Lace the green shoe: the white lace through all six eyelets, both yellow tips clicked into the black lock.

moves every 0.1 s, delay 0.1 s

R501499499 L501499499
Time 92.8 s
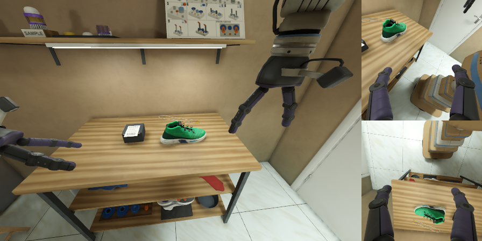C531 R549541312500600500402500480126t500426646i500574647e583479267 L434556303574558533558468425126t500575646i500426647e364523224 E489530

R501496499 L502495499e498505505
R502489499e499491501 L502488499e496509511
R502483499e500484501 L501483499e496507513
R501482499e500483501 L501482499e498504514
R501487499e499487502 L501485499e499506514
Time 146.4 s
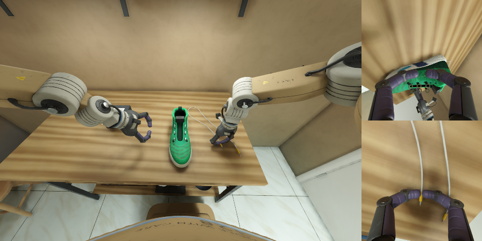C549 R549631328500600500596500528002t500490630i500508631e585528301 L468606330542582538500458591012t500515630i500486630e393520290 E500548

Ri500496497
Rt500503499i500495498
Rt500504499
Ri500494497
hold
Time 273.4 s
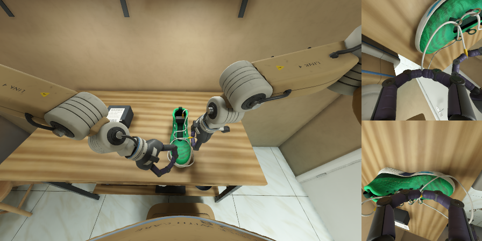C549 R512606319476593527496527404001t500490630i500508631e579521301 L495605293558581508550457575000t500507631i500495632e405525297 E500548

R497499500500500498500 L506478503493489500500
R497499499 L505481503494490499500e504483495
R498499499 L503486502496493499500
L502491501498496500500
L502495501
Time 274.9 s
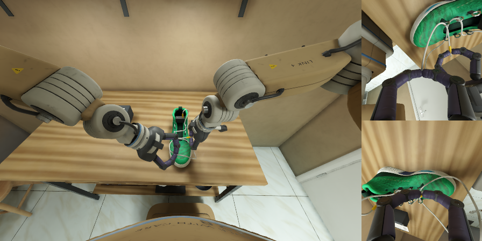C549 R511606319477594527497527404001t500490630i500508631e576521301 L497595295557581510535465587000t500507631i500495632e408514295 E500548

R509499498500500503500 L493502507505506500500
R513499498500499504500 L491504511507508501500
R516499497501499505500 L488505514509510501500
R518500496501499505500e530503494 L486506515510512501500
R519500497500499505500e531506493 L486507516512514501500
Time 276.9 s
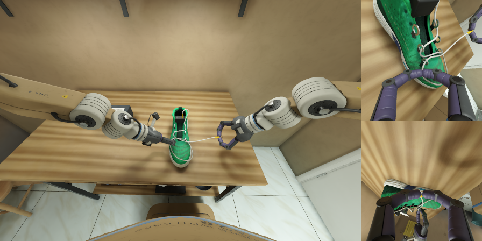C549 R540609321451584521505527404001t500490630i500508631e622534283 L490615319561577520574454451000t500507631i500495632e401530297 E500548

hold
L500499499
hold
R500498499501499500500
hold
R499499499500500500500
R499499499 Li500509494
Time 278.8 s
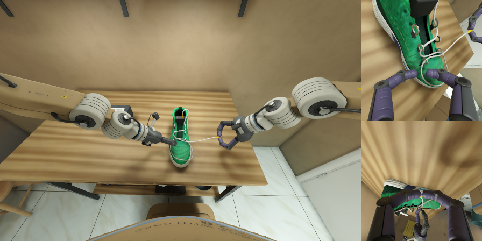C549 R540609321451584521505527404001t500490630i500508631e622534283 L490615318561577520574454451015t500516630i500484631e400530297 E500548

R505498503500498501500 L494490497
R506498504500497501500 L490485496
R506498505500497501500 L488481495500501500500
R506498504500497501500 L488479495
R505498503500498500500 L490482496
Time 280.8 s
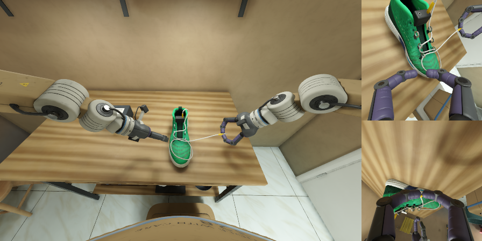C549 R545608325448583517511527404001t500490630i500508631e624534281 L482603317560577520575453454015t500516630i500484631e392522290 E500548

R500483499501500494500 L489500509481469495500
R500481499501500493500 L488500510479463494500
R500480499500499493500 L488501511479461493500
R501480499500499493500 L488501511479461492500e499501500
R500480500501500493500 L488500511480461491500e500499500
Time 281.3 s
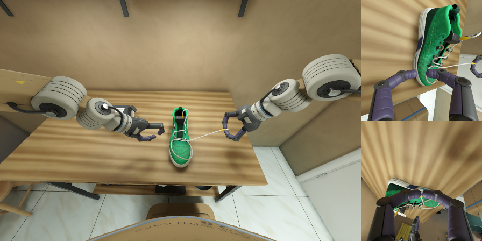C549 R545600325457588518515527405001t500490630i500508631e620527283 L477604322554580527578440520015t500516630i500484631e391523290 E500548

R500480499501500493500 L488500511481460491500
R500480499501499493500 L488501510482460490500
R501481501501499494500 L488501510483462490500
R502482503500498495500 L490500509485465490500
R505489508500496497500 L493500506490476493500
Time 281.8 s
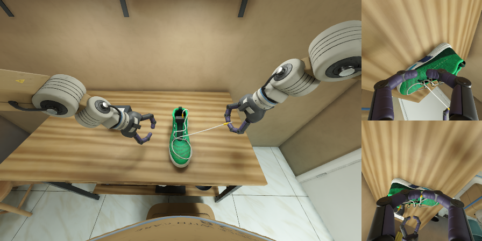C549 R546590326468593520519527406001t500490630i500508631e615517284 L470606329546582535526450582015t500516630i500484631e390524289 E500548

R509494514500494499500 L496499503495486496500
R511498517499492501500e498500501 L499499501498494498500e502498501
R512500519499492503500e498501502
R512502519499492503500
R512505515498493504500
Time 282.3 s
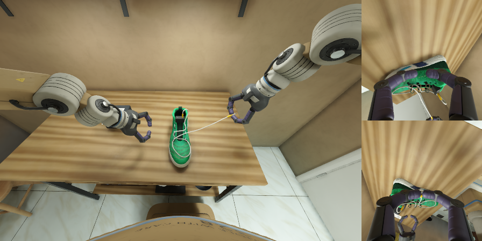C549 R551588334466593514530525408001t500490630i500508631e613516285 L468606331543582538501458591015t500516630i500484631e390524289 E500548

R513512509497496505500
R513517504497498506500
R513520500496500507500
R513522497495501508500
R513523496495501508500
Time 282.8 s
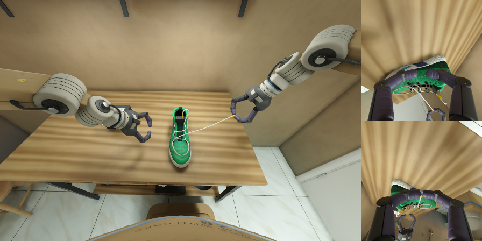C549 R557595338456590506534523409001t500490630i500508631e615522286 L468606331543582538501458591015t500516630i500484631e390524289 E500548

R512523497496501508500
R510523497496500507500
R507523497496500505500
R500523496497499500500
R493523496499498495500
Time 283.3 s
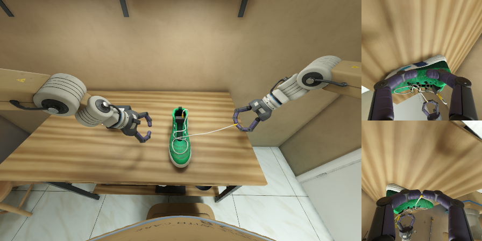C549 R563609337444583498531519407001t500490630i500508631e618532286 L468606331543582538501458591015t500516630i500484631e390524289 E500548

R487522497501497492500
R485522497501497490500
R485522497501497490500
R486522496501497490500
R490519497501498493500
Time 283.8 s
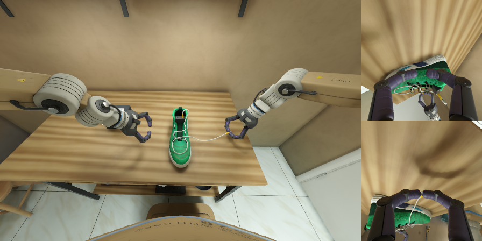C549 R557622336457590495539513409001t500490630i500508631e610536292 L468606331543582538501458591015t500516630i500484631e390524289 E500548

R493517498501499495500
R497512499
R499506499
hold
R500499498500499500500
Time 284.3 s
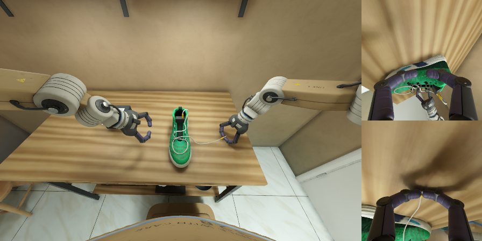C549 R554631335464593495541511410001t500490630i500508631e605540295 L468606331543582538501458591015t500516630i500484631e390524289 E500548

hold
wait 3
Rt500504498i500493496
Rt500501499i500497499
Rt500499500i500501500
Rt500497500i500503500
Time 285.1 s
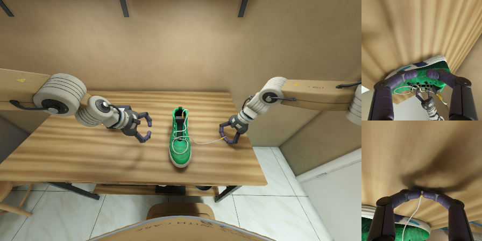C549 R554631335464593494542511410003t500490630i500509631e605540295 L468606331543582538501458591015t500516630i500484631e390524289 E500548

Rt500495500i500505500
Rt500494500i500507499
Rt500496500i500505500
Rt500499500
hold
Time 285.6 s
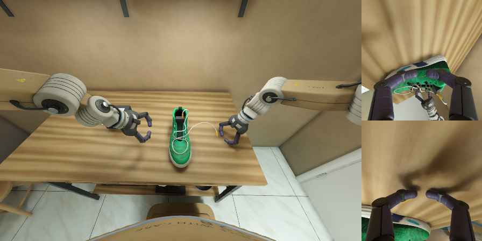C549 R554631335464593494542511410016t500483630i500516631e605540295 L468606331543582538501458591015t500516630i500484631e390524289 E500548

R500497499
R500496499
R499493499500501500500
R499489499499503499500
R499486498497509498500
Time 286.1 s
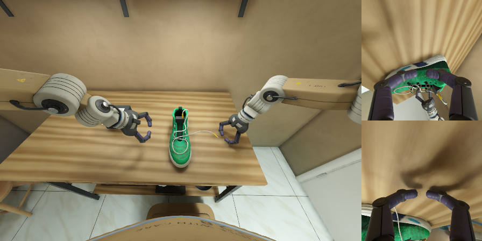C549 R554629335464593495541511409015t500484630i500516631e605539295 L468606331543582538501458591015t500516630i500484631e390524289 E500548

R499486498494517497500
R498488498491527496500
R497491498489535494500
R496493498488539493500e491500506
R496493497488541493500e490498504
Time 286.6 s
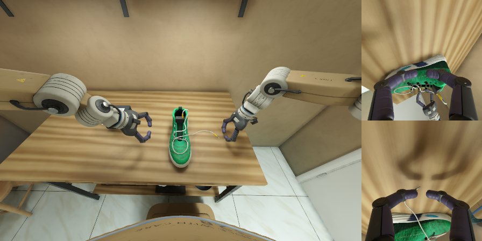C549 R553624335470595496495494400015t500484630i500516631e605537295 L468606331543582538501458591015t500516630i500484631e390524289 E500548

R496493497488542494500
R496494497489544494500
R496495498490544493500
R496495498491544493500e487497506
R496497497492544494500e489496505
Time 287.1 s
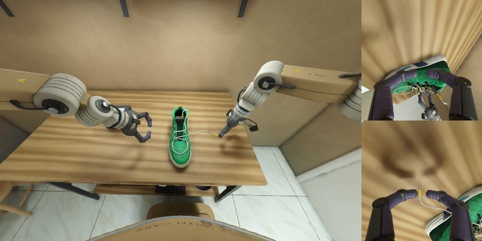C549 R551621334479598497423482439015t500484630i500516631e601537297 L468606331543582538501458591015t500516630i500484631e390524289 E500548

R497499497493544494500e488494505
R498502498493544494500e486496505
R498502499494544494500e485498505
R498504498495545494500e486496506
R498503498497544495500e488497503
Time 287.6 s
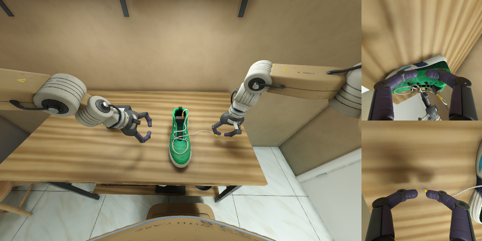C549 R550622334489599498403489520015t500484630i500516631e595535299 L468606331543582538501458591015t500516630i500484631e391524289 E500548

R497503498498544495500e487498504
R497504498498542495500
R499502498499526497500
hold
hold
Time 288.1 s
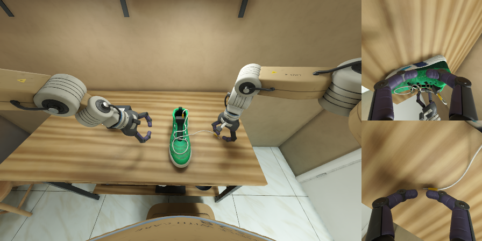C549 R549625333496600499434498575015t500484630i500516631e590535301 L468606331543582538501458591015t500516630i500484631e391524289 E500548

hold
hold
hold
R500500499500514498500e492495502
R499502499500527497500
R499501499500524497500
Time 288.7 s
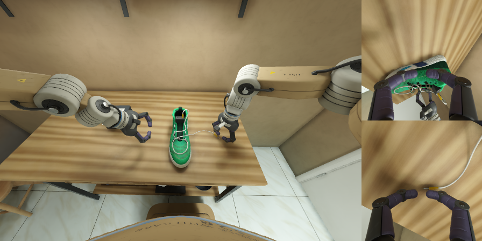C549 R549625333498600500445499584015t500484630i500516631e589534301 L468606331543582538501458591015t500516630i500484631e390524289 E500548

R500501498500515498500e493500502
R500499498500507499500
hold
hold
hold
hold
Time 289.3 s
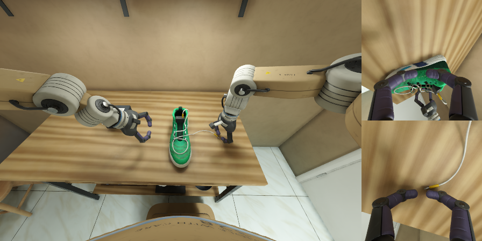C549 R549625333500600500463500593015t500484630i500516631e587533302 L468606331543582538501458591015t500516630i500484631e391524289 E500548

R501499499
R501500499
hold
R501499498
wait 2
R500498499500495500500
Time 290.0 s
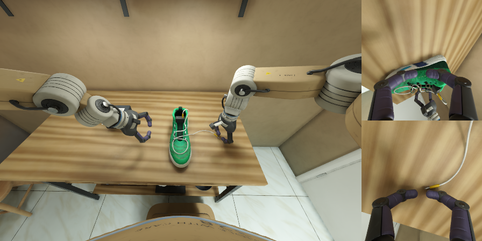C549 R549626333500600500463500593015t500484630i500516631e587534302 L468606331543582538501458591015t500516630i500484631e391524289 E500548

R500498500500488500500
R499497501500478500500
R499496501500468500500
R499495502500460500500
R498495502500455500500e491487500
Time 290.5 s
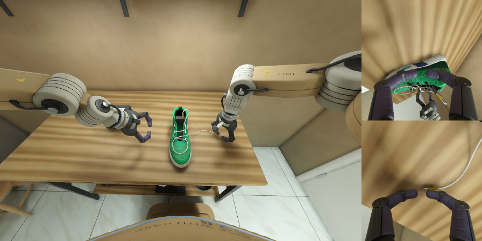C549 R549625334500600500435501576015t500484630i500516631e586532302 L468606331543582538501458591015t500516630i500484631e391524289 E500548

R498495502500454500500
R499495502500454500500
R499495503500452500500 L500498499
R499495503500453500500
R499495502500454500500
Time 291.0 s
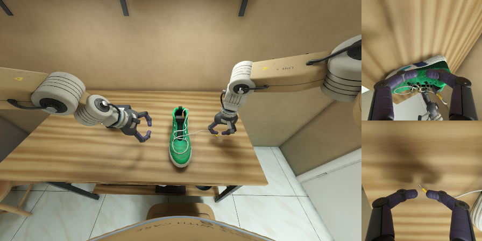C549 R548622336501600500400501498015t500484630i500516631e582525301 L468605331543582538501458591015t500516630i500484631e390523289 E500548

R498495502500453500500e496500501
R498495502500454500500e498501501
R499496502500453500500e496501501
R499496502500453500500e495502501
R499497502500453500500e494502501
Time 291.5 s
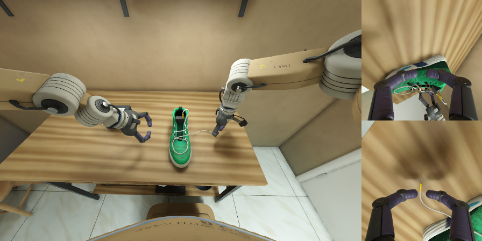C549 R547621338500600500439500421015t500484630i500516631e579524301 L468606331543582538501458591015t500516630i500484631e390524289 E500548

R499498501500453500500
R499500501500456500500e495502501
R500500500500473500500
hold
hold
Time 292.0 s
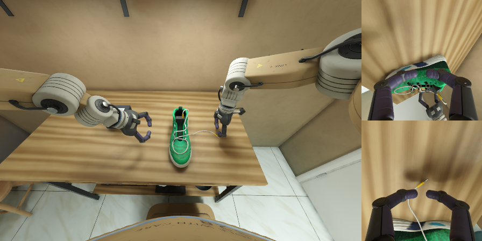C549 R546621339500600499511499401015t500484630i500516631e578524302 L468606331543582538501458591015t500516630i500484631e391524289 E500548

R500498499501500500500
hold
hold
R500501499500480500500e499504501
R500502500500460501500
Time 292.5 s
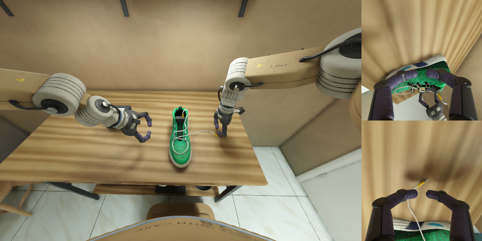C549 R546621339500600500512500401015t500484630i500516631e578524302 L468606331543582538501458591015t500516630i500484631e390524289 E500548

R500502500500453500500e497504501
R500502500500453500500e496508502
R500503500500454500500
R499502501500454500500e495504501
R499502500500452500500e497509502
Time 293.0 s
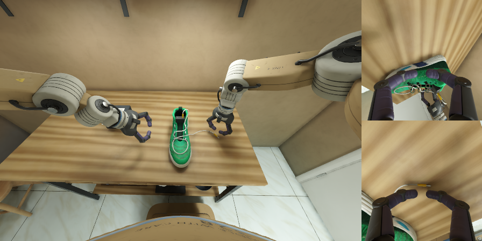C549 R546623340500600500581500442015t500484630i500516631e577525302 L468606331543582538501458591015t500516630i500484631e390524289 E500548

R499502500500452500500
R500502501501453500500e496503501
R500503501501453500500e496506501
R500502501500458500500
R500501500500463500500
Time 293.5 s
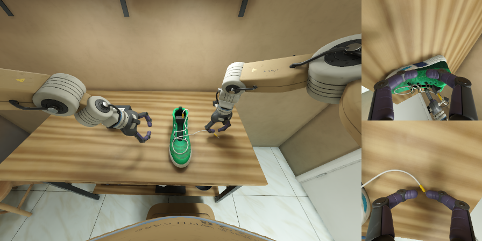C549 R545624341500600500596500527015t500484630i500516631e576527302 L468606331543582538501458591015t500516630i500484631e391524289 E500548

R500500500500474500500
R500500499500484500500
R501499499500492500500
hold
hold
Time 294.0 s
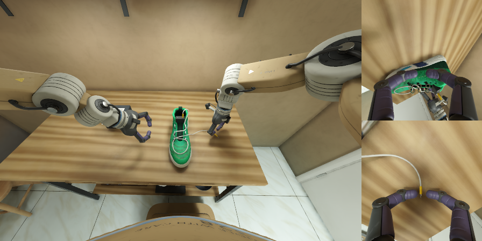C549 R545625342500600500575500566015t500484630i500516631e573526302 L468606331543582538501458591015t500516630i500484631e391524289 E500548

R500501498500500501500
R500504498500499501500
R500507498500498500500
R500508498
R500508499501499500500
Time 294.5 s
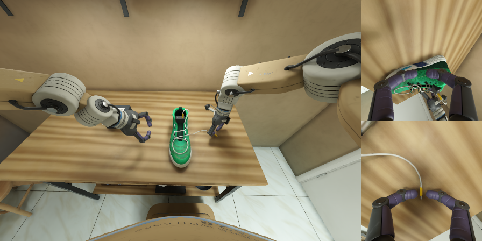C549 R544627341500600499574501567015t500484630i500516631e573527303 L468606331543582538501458591015t500516630i500484631e390524289 E500548

R501508499
R501506498
R501503498
hold
hold
